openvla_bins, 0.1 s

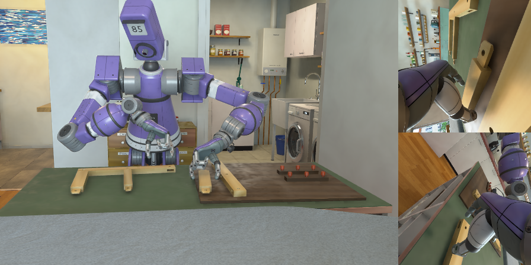R -150 87 1430, 5 97 -24, 99 -1 16, 47, tips 15 5 124, 15 89 125, 7 43 74, -10 40 66. L 18 144 1230, 0 78 -62, 100 1 2, 42, tips 15 -8 124, 15 -86 125, 6 -44 74, -10 -40 66. Base. Camera 1243, 1 -99 -17

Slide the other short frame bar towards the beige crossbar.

128 128 128 128 128 128 125 128 128 128 128 128 128 128 128 128 128 128 128 128 131 129 128 128 128 94 128 127 128 128 129 128 128 128 128 128 128 128 128 128 128
